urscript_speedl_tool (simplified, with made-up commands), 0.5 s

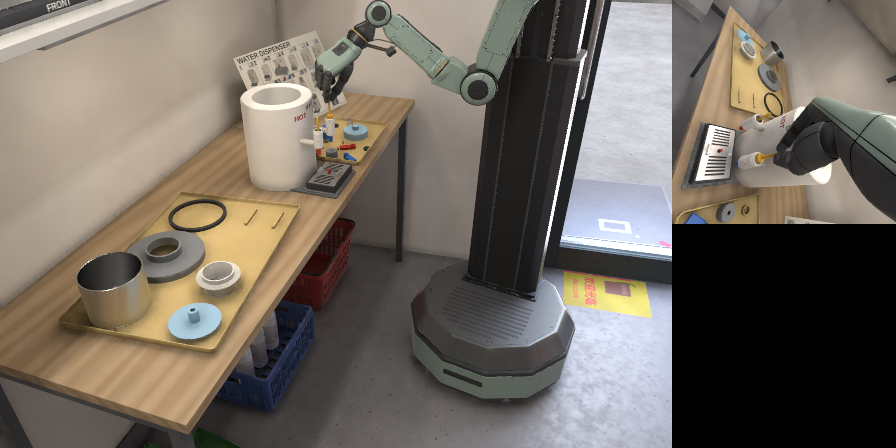R -42 621 1613, -25 95 20, -78 -7 -62, 0, tips 20 46 149, 22 65 151, 8 54 75, -13 52 68. Base. Camera 1683, -2 55 83, 100 4 0

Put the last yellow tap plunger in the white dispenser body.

speedl(in_tool([0.008, -0.002, 0.022, 0.00, 0.00, 0.00]), a=5)
rq_move(255)
set_thumb([0.000, 0.000, 0.000])
set_index([0.000, 0.000, 0.000])
set_middle([0.000, 0.000, 0.000])
set_ring([0.000, 0.000, 0.000])
set_base([0.000, 0.000, 0.000])
